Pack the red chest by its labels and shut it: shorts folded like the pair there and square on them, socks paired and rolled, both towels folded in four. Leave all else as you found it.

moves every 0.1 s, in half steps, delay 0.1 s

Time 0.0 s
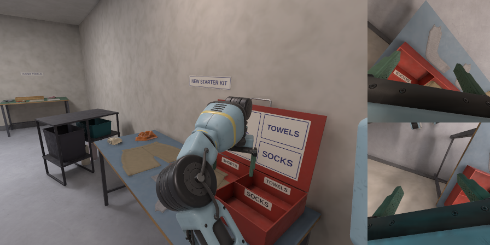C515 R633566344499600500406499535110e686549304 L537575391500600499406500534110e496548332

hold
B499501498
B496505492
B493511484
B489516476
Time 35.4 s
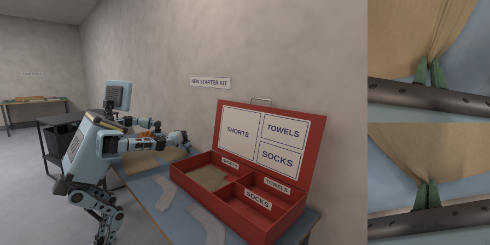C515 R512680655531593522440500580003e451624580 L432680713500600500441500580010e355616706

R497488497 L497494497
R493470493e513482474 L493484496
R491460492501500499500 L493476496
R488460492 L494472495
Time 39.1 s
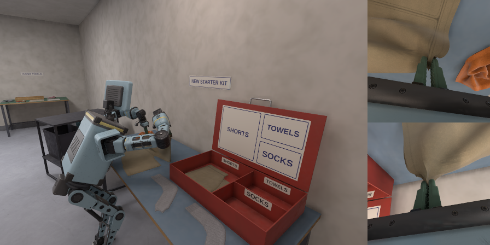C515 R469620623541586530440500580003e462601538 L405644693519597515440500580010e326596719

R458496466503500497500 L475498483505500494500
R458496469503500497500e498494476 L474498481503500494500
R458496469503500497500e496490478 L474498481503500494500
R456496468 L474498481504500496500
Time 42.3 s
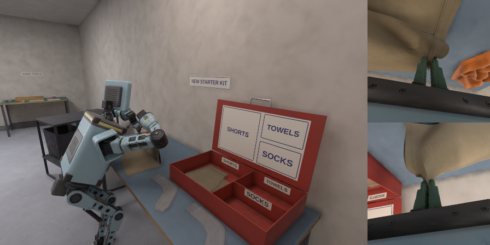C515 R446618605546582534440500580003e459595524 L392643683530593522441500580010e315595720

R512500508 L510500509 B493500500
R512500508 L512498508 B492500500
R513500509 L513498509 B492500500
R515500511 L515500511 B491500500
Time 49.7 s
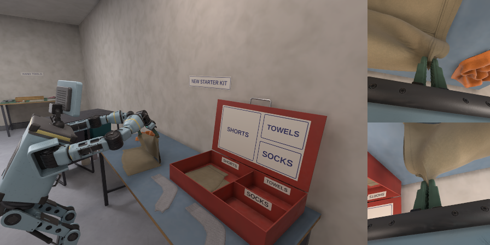C515 R444618605547581535440500580003e390597518 L391643682531592523440500580010e301601645

R459520470507500493500 L475510483505500491500
R458524466508500491500 L474512481507500490500
R458526466507500490500 L474512478507500490500
R455524466507500490500 L474512478507500490500
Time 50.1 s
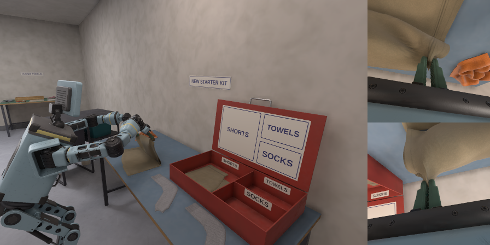C515 R436622598553575539441500580003e395603504 L386645678537589528440500580010e288602657

R455524466507500490500e506518446 L472512480507500490500
R456524468508500491500e504514449 L472512480507500490500e461498524
R456524468508500491500e502516450 L472510480505502491500
R458526466507500490500 L475510480505502491500
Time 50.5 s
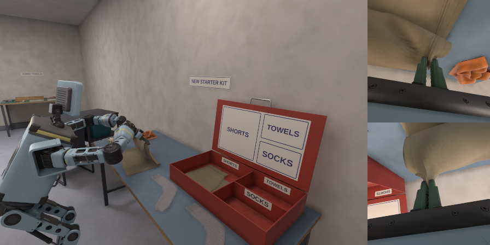C515 R426627591559568544441500581003e396607492 L380648674544583533440500580010e279603663

R462534470505500491500 L477520484505500491500
R466538474505500491500 L480520487507498490500
R468542476505500491500 L480524487507500493500
R468542476505500491500 L480524484507500493500
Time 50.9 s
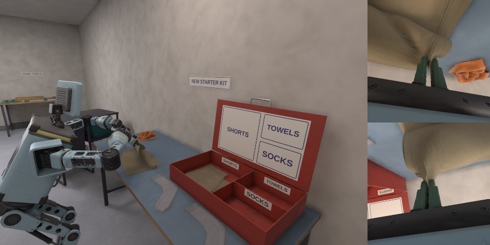C515 R418633585563562547441500580003e396612484 L375651670549579536441500580010e272605667

R468540476507500493500 L480522484505500491500
R468542476507500493500 L481522485505500491500
R468542476505500491500 L480522487505500491500
R468540476505500491500e494522480 L480522487507500490500e483510506
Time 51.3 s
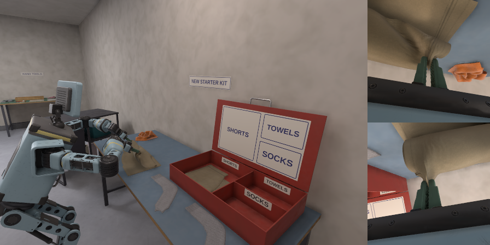C515 R410643579567554550441500580003e395619478 L370656666555573540441500580010e267609669

R468540476505500491500e494522480 L480524487507500493500
R469542477505500491500e492530482 L481524485507500493500
R475546483505500491500e492532488 L484526488505498491500
R481548485507500493500 L487524493505498491500
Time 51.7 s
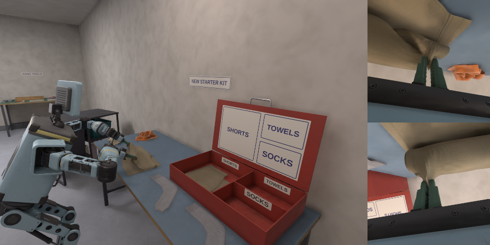C515 R403652573571547552440500580003e394625474 L366661663560567544441500581010e264612670

R482546487505500494500 L488524495507500493500
R482546487504500493500 L490524493508500491500
R482546487505500491500 L491524492507500490500
R483540489505500494500 L491522495504500493500
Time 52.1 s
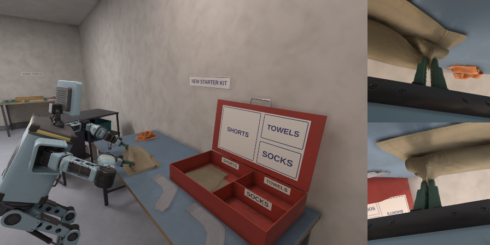C515 R399663570573541554440500580003e392632472 L363667662564561547440500580010e262617671

R490524493503500497500 L494512497
Re501498501
hold
hold
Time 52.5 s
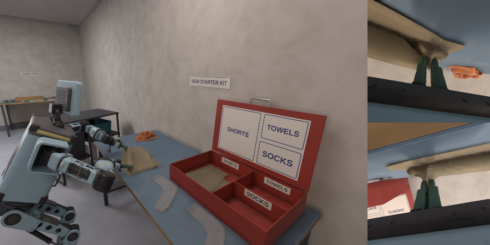C515 R397668569574537555440500580003e390636471 L362670661566558548441500580010e261619671

hold
hold
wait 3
R499506499501500499500 L499506499501500499500
R497514497503500497500 L499512499503500497500
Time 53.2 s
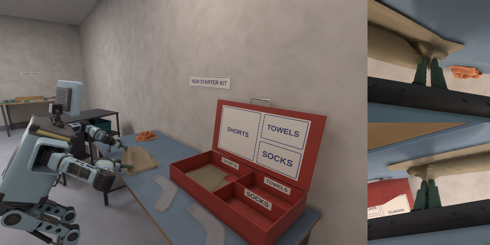C515 R397668569574537556440500580003e391636471 L362670661566558549441500580010e261619671

R496518496503500494500 L499514499503500497500
R497516497503500494500 L499512499
R497516497504500496500 L496512499500498497500
R497516497504500496500 L496512499501498496500
